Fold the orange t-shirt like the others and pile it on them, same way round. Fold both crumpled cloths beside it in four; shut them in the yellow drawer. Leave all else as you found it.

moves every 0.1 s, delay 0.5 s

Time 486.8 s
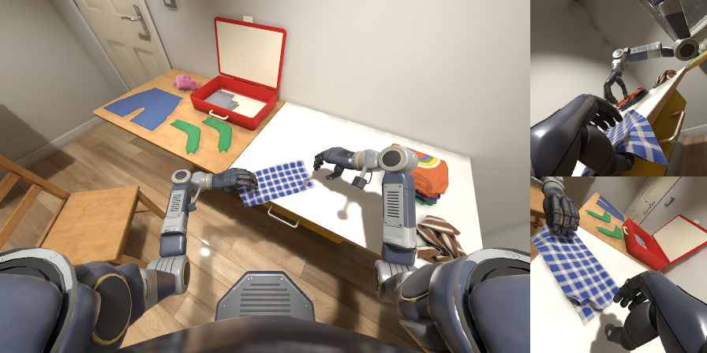C555 R550629346485598515431479569035t515522624i521572625m504572625r488572621l473574610e578627259 L482644336576565503435576498051t515486624i521420625m504420625r488419622l473417610e435631263 E500554

hold
L499500500t500495500i500503500m500503500r500503500l500502500
L498501500t500494500i500505500m500505500r500505500l500504500
L497501500t500494500i500505500m500505500
L497501500t500496500i500505500m500505500r500505500l500504500
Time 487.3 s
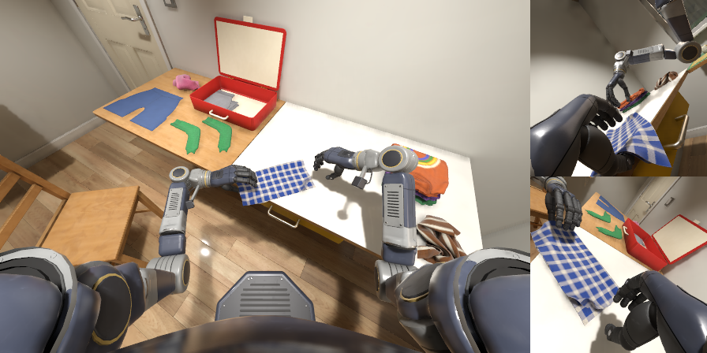C555 R550629346485598515431479569035t515522624i521572625m504572625r488572621l473574610e578627259 L482641337576565503435576498051t515486624i521420625m504420625r488419622l473417610e435631264 E500554

L497501500t500497500i500505500m500505500r500505500l500503500
L497501500t500497500i500505500m500505500r500505500l500504500
L497501500t500497500i500505500m500505500r500505500l500503500
L497501500t500497500i500505500m500505500r500505500l500504500
L497501500t500497500i500505500m500505500r500505500l500504500
L497501500t500496500i500505500m500505500r500505500l500504500
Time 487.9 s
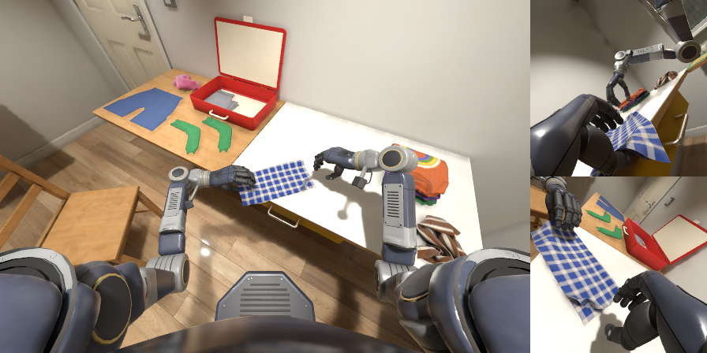C555 R550629346485598515431479569035t515522624i521572625m504572625r488572621l473574610e578627259 L481642337576565503435576498039t515480624i521426625m504426625r488425622l473422609e435631264 E500554

L498501500t500496500i500505500m500505500r500505500l500504500
L498501500t500496500i500505500m500505500r500505500l500505500
L497501500t500496500i500505500m500505500r500505500l500505500
L497501500t500496500i500505500m500505500r500505500l500505500
Lt500496500i500505500m500505500r500505500l500506500
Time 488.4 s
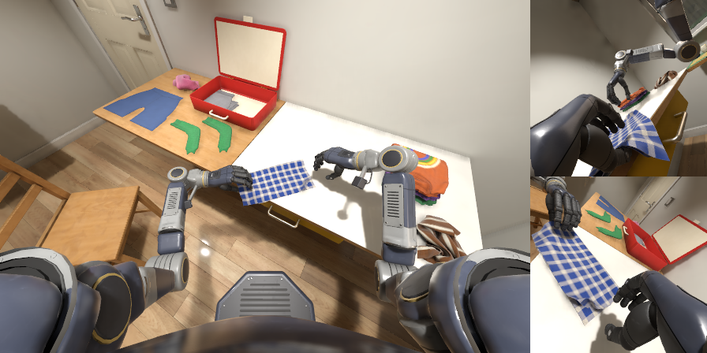C555 R550629346485598515431479569035t515522624i521572625m504572625r488572621l473574610e578627259 L479642337576565503436576498028t515476624i521433625m504433625r488432622l473427609e434630265 E500554

Lt500496500i500505500m500505500r500505500l500506500
Lt500496500i500506500m500505500r500505500l500506500
Lt500496500i500506500m500505500r500505500l500506500
Lt500495500i500506500m500505500r500505500l500506500
Lt499495500i500506499m500506500r500505500l500506500
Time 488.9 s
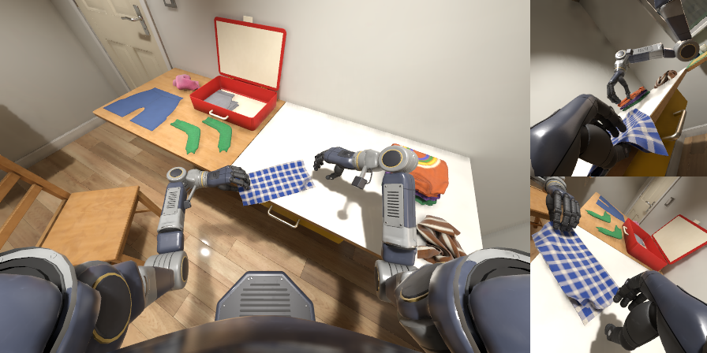C555 R550629346485598515431479569035t515522624i521572625m504572625r488572621l473574610e578627259 L478643338576565503436576498014t515470624i521441626m504441625r488440622l473435610e434630265 E500554

Lt499495500i500505499m500506500r500506500l500506500
Lt500494500l500506500
Lt500492499i500504499
Lt501489497i499506498m500504498
Lt502475489i498515493m501508495
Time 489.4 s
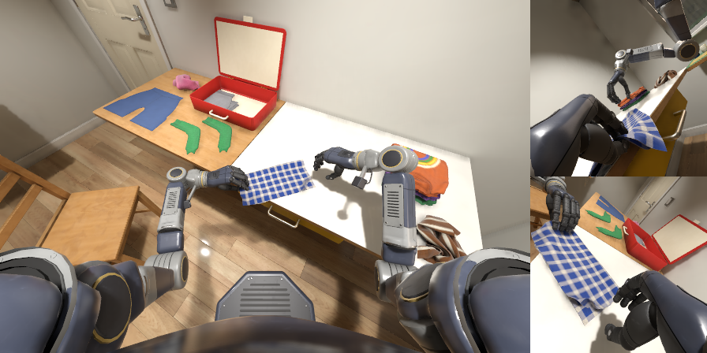C555 R550629346485598515431479569035t515522624i521572625m504572625r488572621l473574610e578627259 L478643338576565503435576498000t516464624i521448626m504449626r488448622l472444610e434630265 E500554

Lt505462480i497522489m501511493
Lt505460478i496523488m501512493
hold
hold
Lm500512493
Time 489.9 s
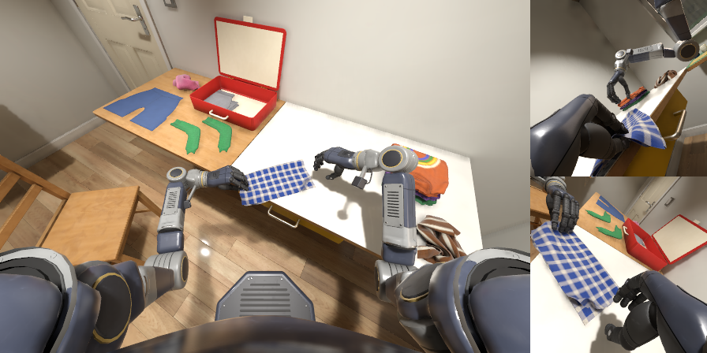C555 R550629346485598515431479569035t515522624i521572625m504572625r488572621l473574610e578627259 L478643338576565503435576498000t515463626i522449626m504452627r488453622l472451610e434630265 E500554

hold
hold
hold
R490503499501496501500
R480506499502492502500
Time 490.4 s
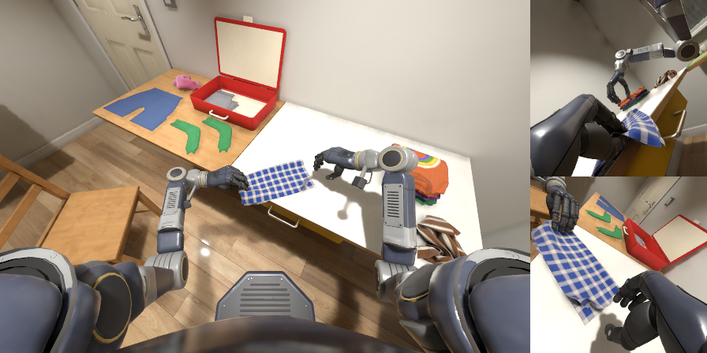C555 R550629346485598515431479569035t515522624i521572625m504572625r488572621l473574610e578627259 L478643338576565503435576498000t515461625i522449626m505452626r488453622l472451610e434630265 E500554

R477507499502491503500
R479507500502492503500
R482507500502492503500
R484507499502491503500
R489507499502491503500
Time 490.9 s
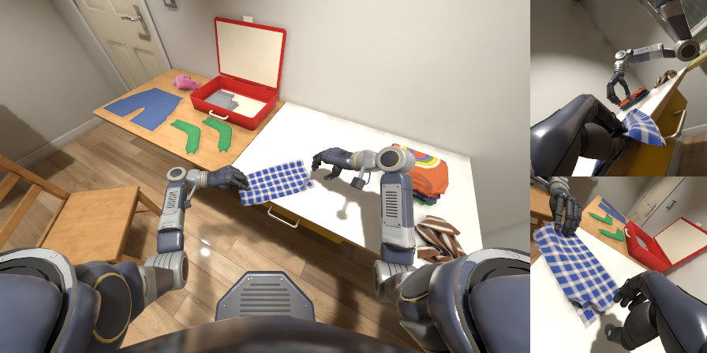C555 R547631346484598515429478566035t515522624i521572625m504572625r488572621l473574610e577627259 L478643338576565503435576498000t515461625i522449626m503453626r488453622l472451610e434630265 E500554

R492507500502492502500
R495506500502495501500
R496506500
R497506500
R498506500
